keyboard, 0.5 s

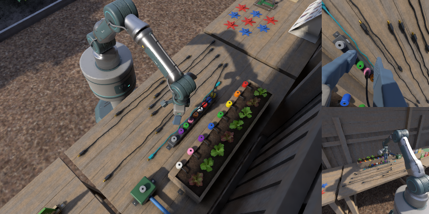R 70 870 488, -4 99 13, 7 -12 99, 48. Base. Camera 987, -1 86 51, 100 1 0

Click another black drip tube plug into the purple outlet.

> a31 f3 s10 q15 j15
